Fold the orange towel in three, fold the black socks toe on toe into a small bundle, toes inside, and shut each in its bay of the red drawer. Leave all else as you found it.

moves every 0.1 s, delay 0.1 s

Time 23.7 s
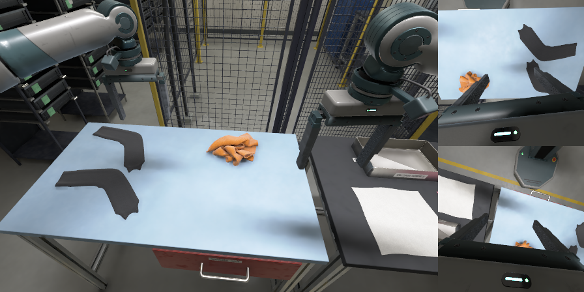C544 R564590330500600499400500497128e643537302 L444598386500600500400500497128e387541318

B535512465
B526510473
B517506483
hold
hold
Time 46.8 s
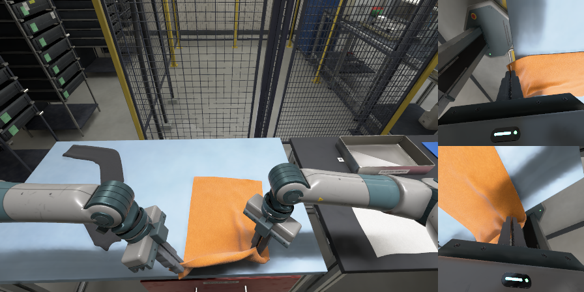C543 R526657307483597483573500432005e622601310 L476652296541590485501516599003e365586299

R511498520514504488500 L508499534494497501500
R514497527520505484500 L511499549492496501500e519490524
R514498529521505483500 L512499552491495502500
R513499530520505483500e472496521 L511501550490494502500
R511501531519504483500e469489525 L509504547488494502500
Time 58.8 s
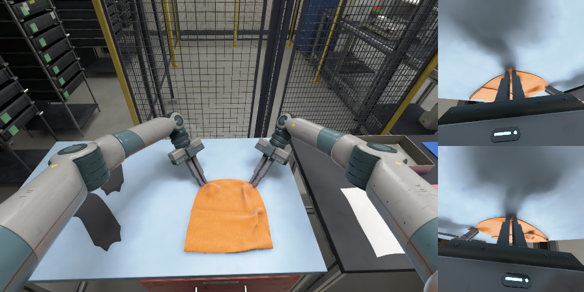C543 R534671376452574453570500429007e591593331 L486671376540583461571499571007e421593329

R498503497
L500503497499501501500
hold
hold
hold
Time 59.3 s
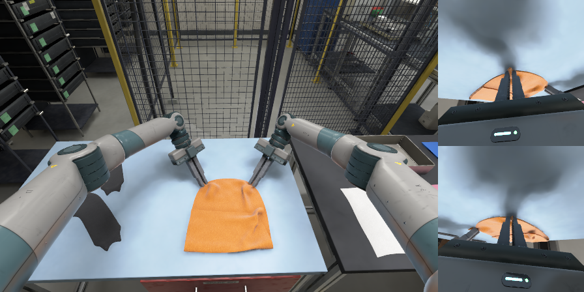C543 R534671376452574453570500429006e591593331 L487671376540583460571499570007e422593329

R500493494507497502500 L499492494506504498500
R501482491514494505500 L498481490512508495500
R502471488519492507500 L497471488517510493500e449489490
R502464484523490508500 L497464484520512491500e448486488
R501462479526487509500 L496463480523515491500
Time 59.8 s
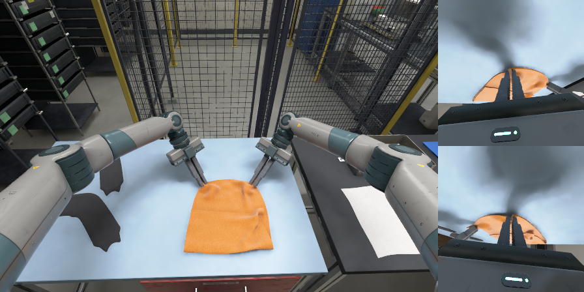C544 R534665372451579462575515435006e609589324 L486665372541586469577486563006e406589325

R501464474529485509500 L496464474526518490500
R501468468532483508500 L497468468528519491490
R500473461534482508500 L498473461530520492500
R500478454537480506500 L499479455533522493500
R500484450540479505500 L500484450537524494500
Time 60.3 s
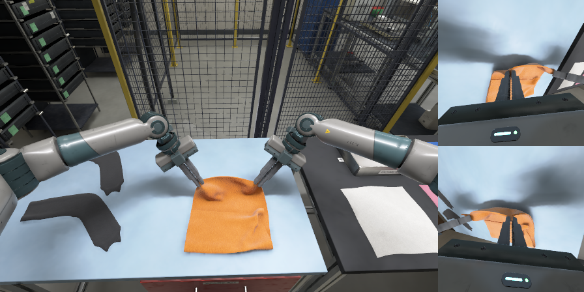C544 R535653362449585486583544465006e629584312 L485652362546588491585459532005e386586317

R499492449542478502500 L500493449539525496500
R498500450542477500500 L500500449539525498500
R498507454540479498500 L500507454537523501500
R498511459537481497495 L500511459535520502500
R498512465533484496500e515516465 L501513466531517503500
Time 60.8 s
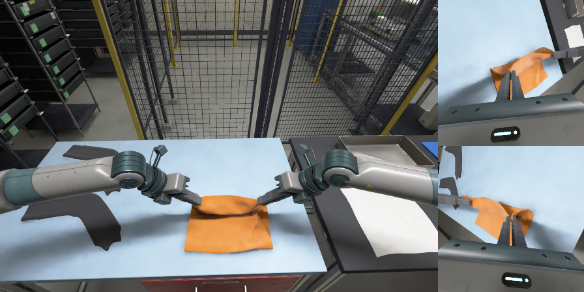C543 R535650342446581521584549525006e647584291 L485650342552582523584454473005e368591301

R498510474525488496500 L500511474524512503500
R499509482517492497500 L500509482516508502500
R499508488511495498500 L499508488511505502500
R500509489510496498500 L500508489510505502500
R500508489510496497500 L500508488510505502500
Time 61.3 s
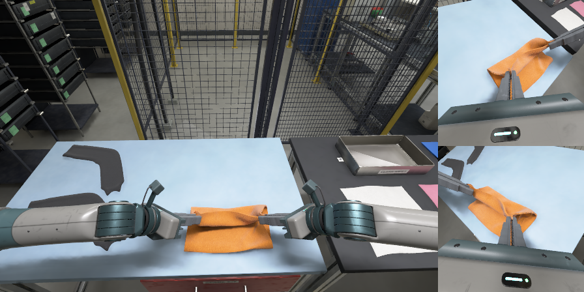C543 R534655331444573540578530554004e652590280 L485655331555573540578471445005e364600290

R499507488510496497500e501516484 L500507487510505502500
R499507488510496497500e500524475 L500507488510504502500
R498507488510496498500e498533465 L500508489509504502500
R499508489509496498500e495538458 L500508490508503502500
R500508490508497498500e492540454 L499509490507503502500
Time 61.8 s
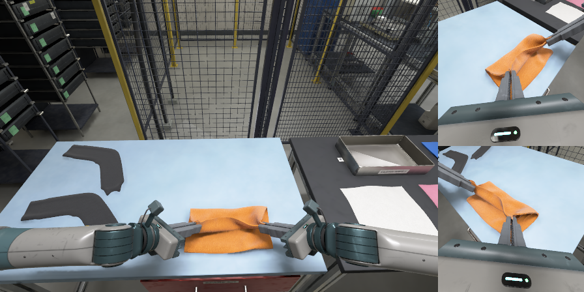C543 R534658326444569547576519563004e652599270 L485658326556568547575482436005e363606284

R500508491507498498500e489540453 L499508490507503502500
R501508492507499498500e487538451 L499509491507503502500
R500508492508498498500e485535452 L500508491507503502500
R500509491508498497500e483532452 L500508491507502502500
R500509491508498497500e482529454 L500509491507502502500
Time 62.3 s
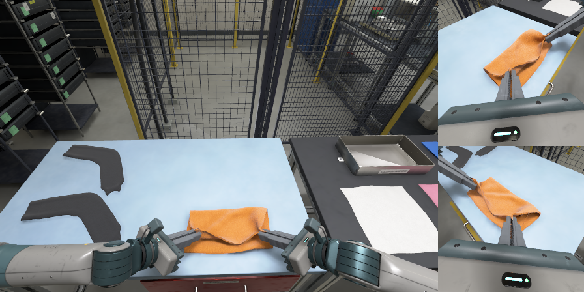C543 R534662322444565551573510567004e648615250 L485662323556565551572491432005e363610279

R500509491507498497500e481526455 L500509491507503502500
R501508492506499498513e482521460 L499508491506503502512
R501505494504499498500e486515471 L498504493
R502502497502500499530e491509482 L498502495501500500519
Re494506490 L499500497500500500500
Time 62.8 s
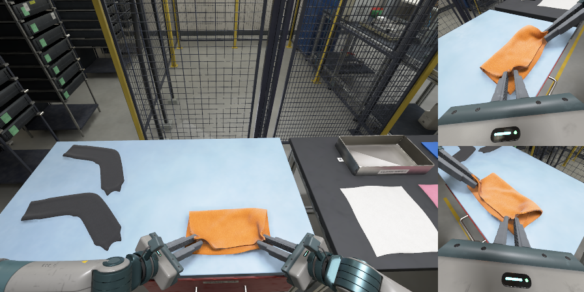C543 R534666319445562556571501570017e641625232 L485666319556561555570500429017e363614274

R503498500e497503492 L498499497
R509492499e501498491 L494495492
R515485500e506493491 L490492488499500500500
R519481501498500498500e510490498 L487489487497498500500
R519480505495500496504e511489515 L485486494491496500504
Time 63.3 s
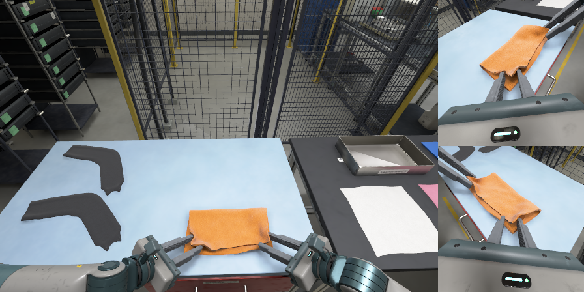C543 R537664319445562556571500570034e640625227 L483665317556562555570499429034e361612272

R519479514489500493500e505495539 L483482506482491501500
R518478521483499490507e495506559 L482477518474487502504
R516477525479499487500e484513575 L482475524469484503500
R515476525478498486504e474515584 L483474526467482504504
R514476524477498485500e467511589 L482473526467481506500
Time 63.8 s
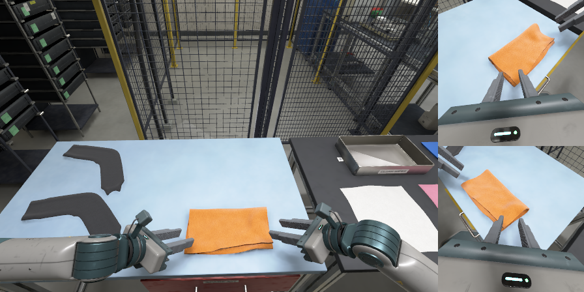C543 R545655326452576544571505570042e641625244 L475657320548576543580483442042e359601282

R515476524477498485500e466501591 L482472526467479508500
R515475525476499484504 L481470528467477510504
R516474527475499483500 L481469529467475512500
R514476524478499485500 L484472525471478511500
R510483515486499491500 L491481515482486508500
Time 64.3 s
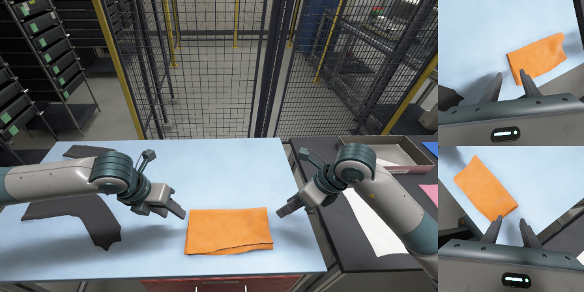C543 R552645337471595512572513568050e627624282 L467646332529595513595474483050e366583302

R504492505494500496500 L496491505492494504500
hold
hold
R500499499 L500499499
hold
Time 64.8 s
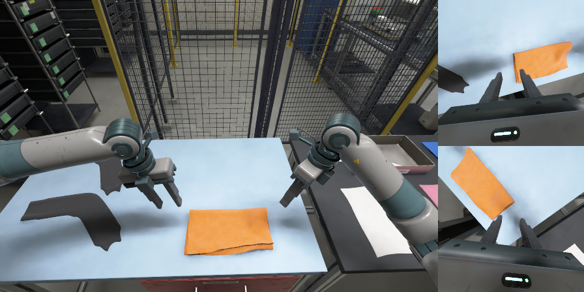C543 R555641340479598500573516567050e623619293 L465641336521598500598479499050e370578308

hold
R500500501 L501500501
R499500501
hold
hold
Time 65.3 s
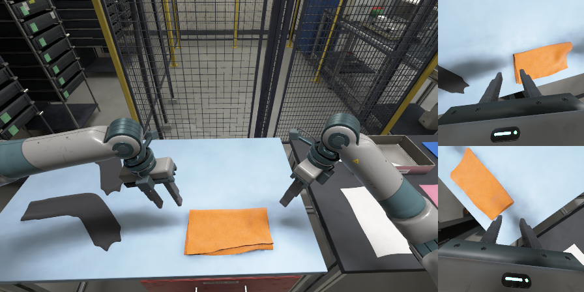C543 R555641341479598500573516567050e623619293 L465641337521598500598479499050e371578308

hold
hold
B500503500
B500510500
B500519499
B500528499
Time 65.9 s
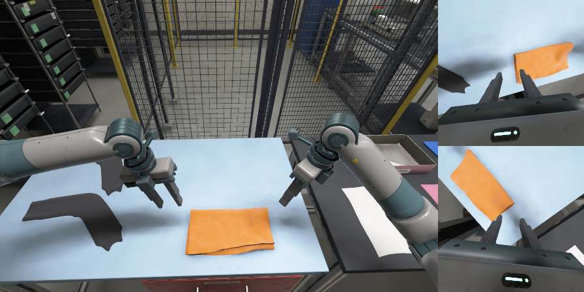C543 R554642341479598500573516567050e622619293 L464641337521598500598479499050e370578308

B500537500
B500545500
B501551499
B501557498
L500499500 B500562499
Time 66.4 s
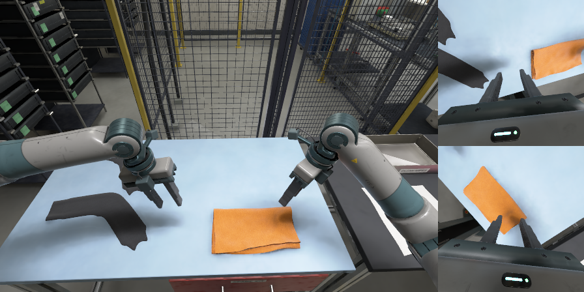C543 R554641341479598500573516567050e625619294 L465641337521598500598479499050e373578308

B500566499
B500569499
B501572499
B500573499
B500573498
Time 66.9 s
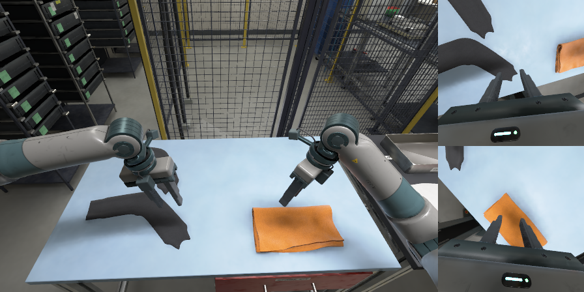C543 R554641341479598500573516567050e627619294 L465641337521598501598479499050e374578309

B500572498
B501569499
B501566499
B501561499
B500556499
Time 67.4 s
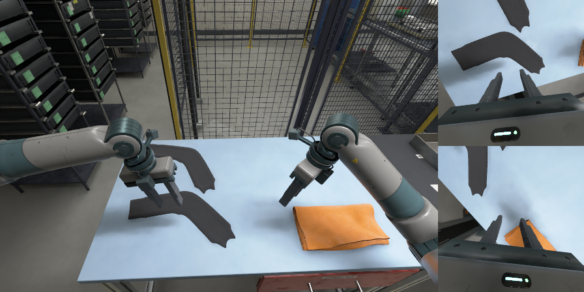C543 R555641341479598500573515567050e627619294 L465641337521598500598479499050e374578309

B500549499
B500542499
B500534500
B500527500
B500518500
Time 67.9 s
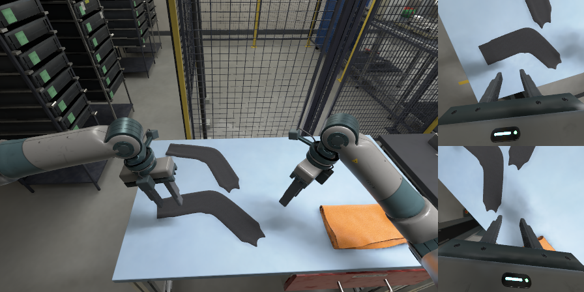C543 R555641341479598500573515567050e625619293 L466641337521598500598479499050e373578309

B500509500
hold
hold
hold
hold
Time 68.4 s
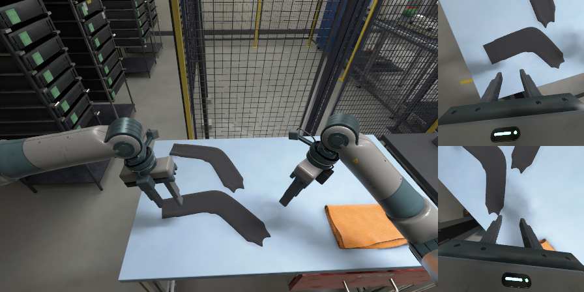C543 R554641341479598500573516567050e623619293 L465641337521598500598479499050e370578309

hold
R499499499
hold
hold
R489505511500502498500e494493514 L498504524503501501500
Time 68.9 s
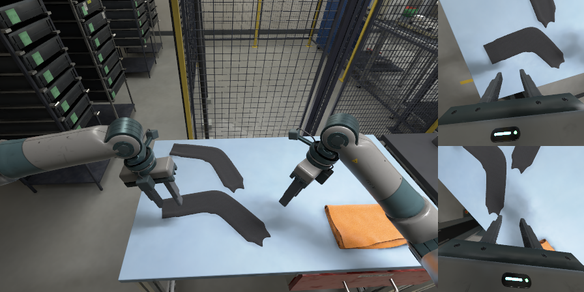C543 R554641341479598500573516567050e623619293 L465641337521598500598479499050e371578308

R477510522499505497500e488486527 L496510548506502503500
R468514532499507496500e483480536 L494514568508502504500
R467516534499507495500e480478537 L493516572509502504500
R468515534499507495500e478477537 L494515572509502504500
R468515532500507495503e476477536 L494514571510502504503
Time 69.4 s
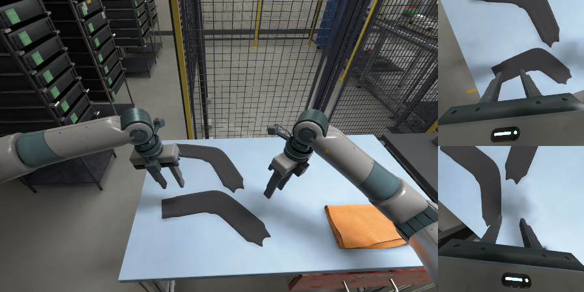C544 R544647352485599499578512561050e618614303 L463646360517598508598483495050e376578312

R468514532500507496500e474476536 L494514571510502504500
R468515533500507496500e469481533 L493514572510502504500
R468515534500507496500 L494514572510502505500
R467515534501508496500 L494514572510502505500
R467515533501508495500 L494514572510502505500
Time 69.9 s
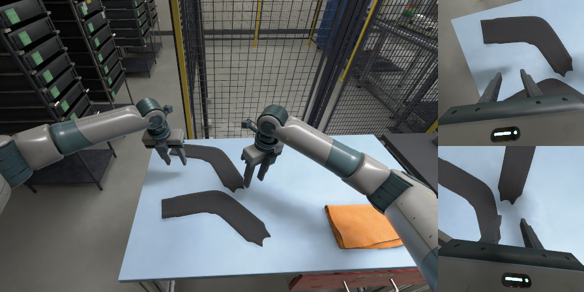C543 R530654367492600499585507552053e605604318 L461653391511597520599490490053e388579320

R467515532501507495500 L493514572510502505503
R467515533501507495503 L494514572510502505500
R469514531501507496500 L494513568509502505500
R479509521 L496508547507501503500
hold
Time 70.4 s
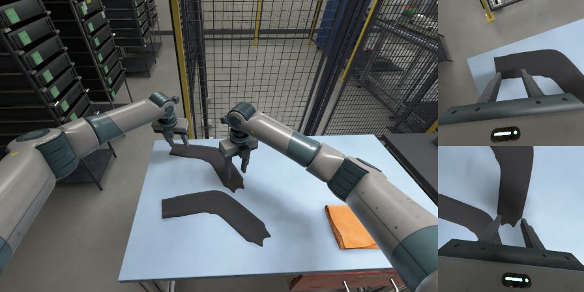C544 R516661381499600499591501542056e584603327 L458660422506595531599498486056e407582329

R498500501 L499499505503500501500
R499498498501500500500
hold
hold
hold
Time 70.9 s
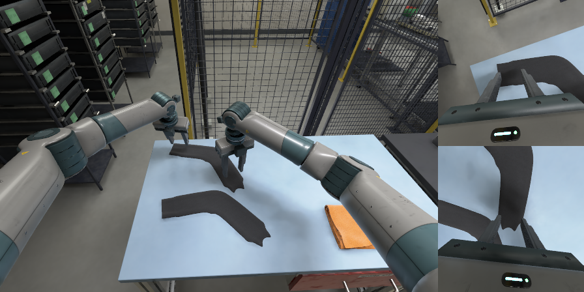C543 R515661383500600500591500541056e580603329 L458660426505594534599500485056e412582330

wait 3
L500498498
hold
hold
R500499498
hold
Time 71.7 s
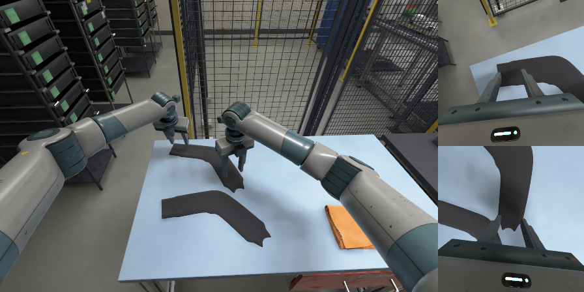C544 R515661383500600500591500541056e580603328 L458660426505594534599500485056e412582330

hold
hold
R500510499500500500497 L500510499500500500497
R499522499500500500496 L500522499500500500496
R499532499 L500532499
R500532499500500500487 L500532499501500500487e516515500
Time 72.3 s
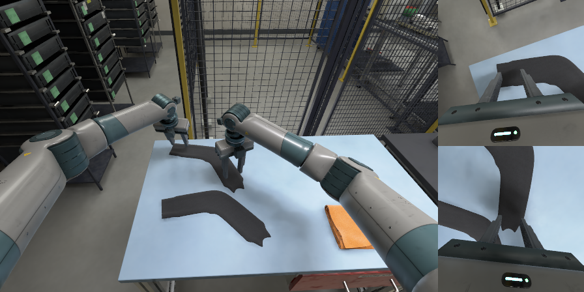C543 R515665383500600500591500541052e580604328 L458664426505594533599500485052e413584330

R501522499 L501522499
R501510498501500500487 L504509498501500500487
R501502497 L506503497
R501502497500500500490 L507503497499500500490
R502502497499500500490 L508503497499500500490
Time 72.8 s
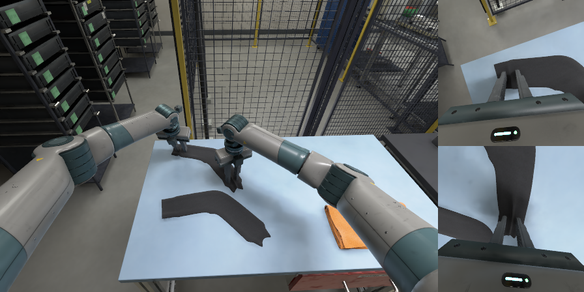C543 R514673383500600501591500541026e579607327 L459672426505594534599500485026e416587330

R502502497499500500492 L507503497500500500492
R502502496500500500492 L508503497500500500492
R502502496500500500495 L507503497500500500495
L506502497
hold
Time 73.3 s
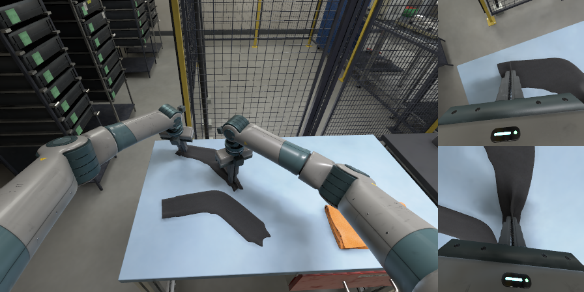C543 R515673382500600501591500541004e580607326 L462672426505594534599500485004e418587330

R501501498
hold
hold
R504484491500499500500 L501485487498499500500
R506467483500497500500 L502467477497497500500
R507452477500496500500 L501453468497496499500
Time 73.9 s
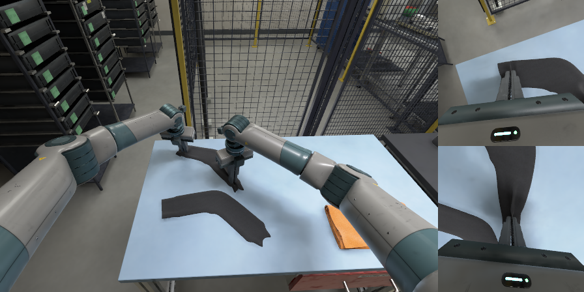C544 R515671380500600500591500542004e580607326 L462670423505594533599500486004e417587330

R508450474499495500500e520478507 L502450463496495499500
R509457470499494500500e523474507 L502457458495495499500
R511466467499494499500e527471506 L502465454494494499500
R512478461499492500500e529477501 L503478445493493499500
R513486456499491500500e531479498 L504487438492492500500
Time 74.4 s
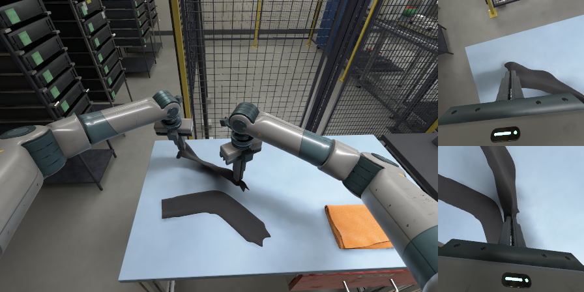C543 R519653369500600501587499549004e592599327 L463652407503596529600498494004e402579328

R515494450499490500500e530488493 L504495431492491500500
R516499447498490500500 L504499428491490500500
R516502447498490500500 L504502426491489500500
R515504448499490500500 L503504428491490500500
R514508453499491500500 L503509434492491501500e490509492
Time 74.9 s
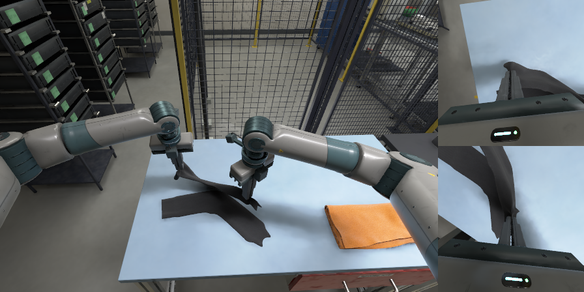C543 R525651348500600501579500561004e605595324 L465651378501598518600498509004e392579323

R513514459499492500500 L502515443493492501500e493511493
R509522469499494500500 L502523456494493501500
R507530478499496499500 L501530468496495500500
R504535485500497499500 L501536478497497500500
R503537489500498500500 L500537484498498500500
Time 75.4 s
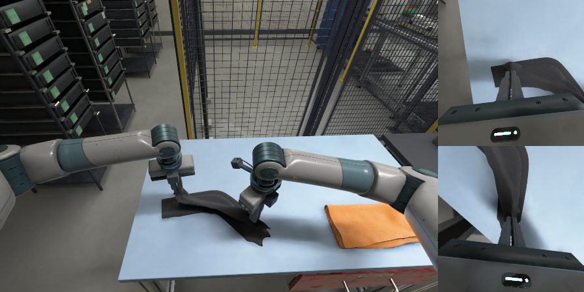C543 R530660333500600500573500569004e612600318 L466660357498599510598500519004e388584319

R502534492 L501534489
R502528495500499500517 L500528493500499500517
R500518497 L497518495
R499508499501499500523 L493508496500500500526
R498502500 L489503496500500500500
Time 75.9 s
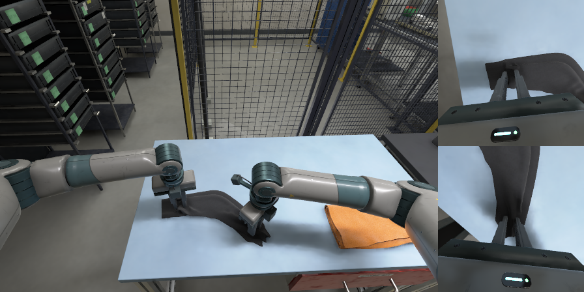C543 R530672331500600500571500570040e613606313 L465672354498600509598500521040e388592316

R498502501500500500521 L489503496500500500521
R498502502 L488503497
R497500502 L489501497
R497490503500502500500 L489489497499497501500
R495479504501505500500 L491477497499493501500
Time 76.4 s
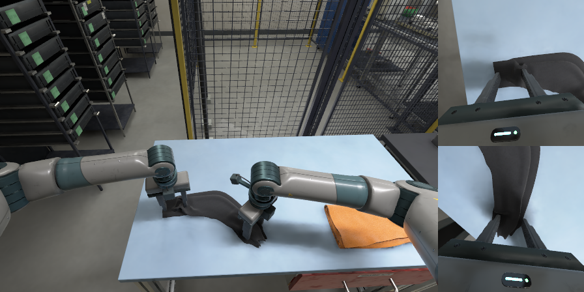C543 R530672332500600499571501570061e612606314 L461672353499600509598499521062e385592314

R490474508501512500500 L491468498500484499503
R486478513501519500503 L488467497501474498506
R481485517500526500500 L484470496501465497500
R479490520500529500500 L482472496500461496503
R477491522500531500500 L480473497500459496500
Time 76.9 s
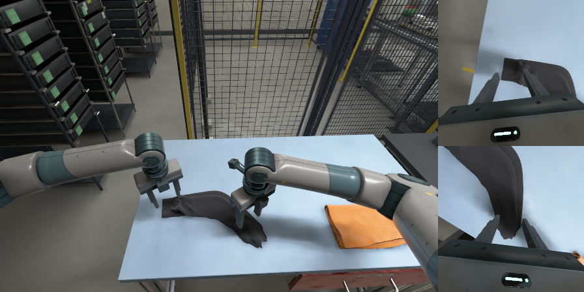C543 R524664337500600500586500550064e608605317 L456659352499600509585496552071e380588312

R478492522500531500503e471500513 L481474497500458496503
R478492522500531500500e475491516 L481474496500457497500
R478492522501531500500e476488517 L481474496500457496503
R478492522501531500500 L481474496500458496500
R478492521500531500503 L481474497500458496504
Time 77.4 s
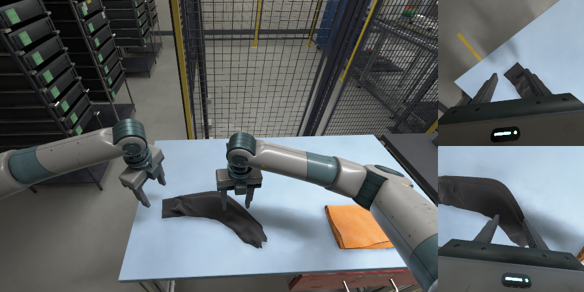C543 R515661347500600500600500505067e597604323 L447648351500600509536492593076e373586307

R478492522500531500500e474491513 L481474497500458496500
R479492521501529500500e476487514 L482475497500460497500
R486494514501520500500e484489510 L488482497500472498500
R493497506e492497504
Re498500501
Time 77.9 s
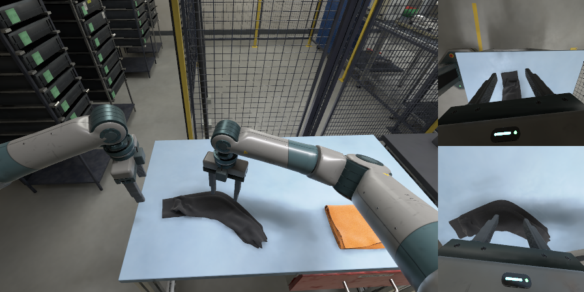C543 R506658356500600500594500465070e586601328 L440639350500600509480491598080e367583302

hold
hold
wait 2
L501499498
L501499497
hold
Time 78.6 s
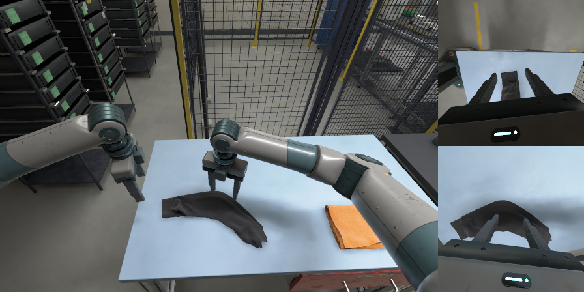C543 R506658356500600500593500464070e586600329 L440638350500600509479492597080e367583303

hold
hold
R500509498500501500500
R500518496500502500500
R500526495
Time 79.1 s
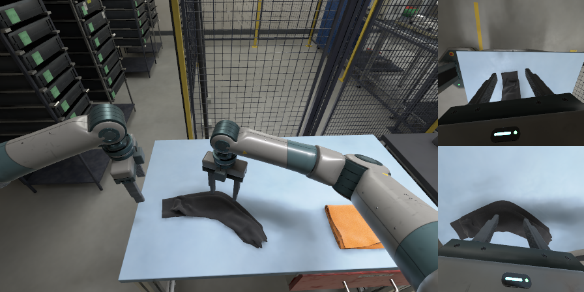C543 R506661355500600500593500463070e586602328 L440638349500600509480492598080e367583302

R500527495500502500500
R499527495501502500500 L501498499
R499526494501502500482
R499518495
R500508496500501501476
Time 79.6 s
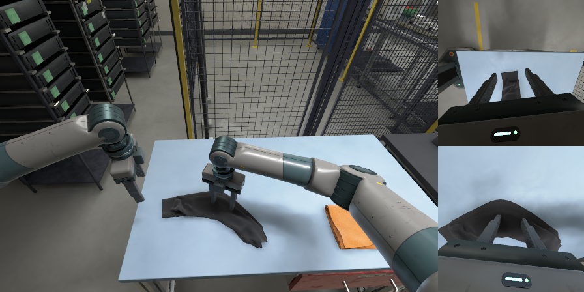C543 R505672354500600500592500461052e585607325 L440638349500600509480492598080e367583302

R500502496
R501503496500500500490
R500503496500500500490
R500503496500500500490
R500503496499500500490
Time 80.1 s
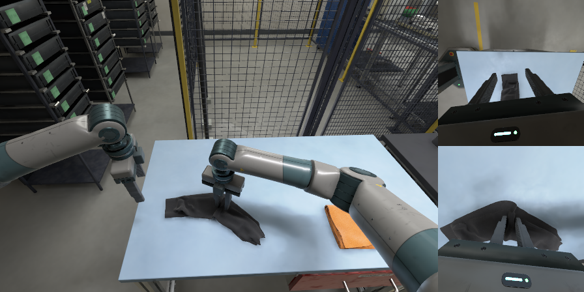C543 R504672353500600501592501460017e585608325 L440638349500600509480492598080e367583303

R501503496499500500492
R501502497499500500492
hold
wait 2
R494479497
R487456496
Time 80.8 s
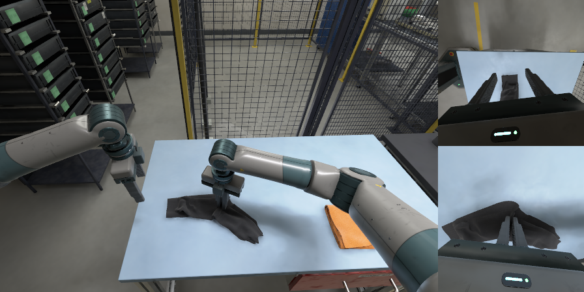C543 R504672353500600500592500460008e585608325 L440638349500600509480492598080e367583303

R481437497e483464523
R480433496e484446529
R480432497e485436530
R481433496e484431528
R483436497e484442521
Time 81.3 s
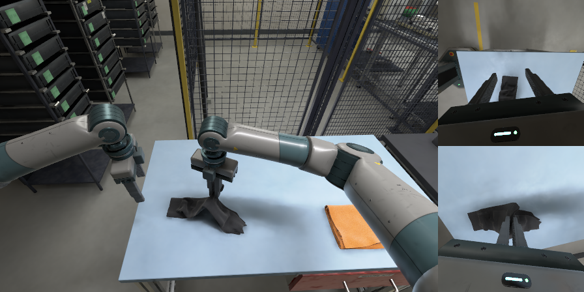C543 R496646351500600500592500460008e578586336 L440638349500600509480492598080e367583302

R486441497500500501500e489449515
R495454498501500503500e500457509
R505468500502499505500
R520490503503500508500
R530507505504500511500
